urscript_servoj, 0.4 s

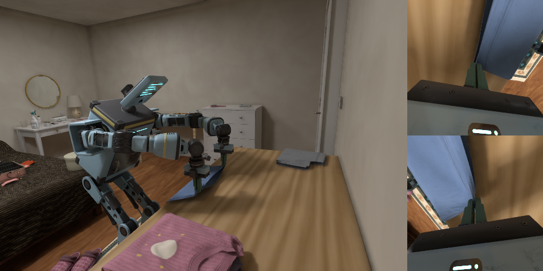R joints 127 17 -106 56 -78 80 126, 663 -164 835, 0 0 -100, 100 1 0, 5. L joints 122 21 -95 58 -87 86 127, 662 184 840, 0 0 -100, -100 -1 0, 2. Torso joints 336. Base. Camera 1138 -1019 1333, -44 87 -24, 90 44 -4
servoj([2.2125, 0.3006, -1.8515, 0.9724, -1.3571, 1.4048, 2.2025]) # right
rq_move(244) # right
servoj([2.1353, 0.3661, -1.6568, 1.0060, -1.5166, 1.5012, 2.2187]) # left
rq_move(251) # left
set_torso([0.336])
set_base([0.000, 0.000, 0.0000])

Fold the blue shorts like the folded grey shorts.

servoj([2.2140, 0.3027, -1.8542, 0.9701, -1.3625, 1.4052, 2.2030]) # right
rq_move(255) # right
servoj([2.1381, 0.3680, -1.6601, 1.0053, -1.5223, 1.5033, 2.2212]) # left
rq_move(254) # left
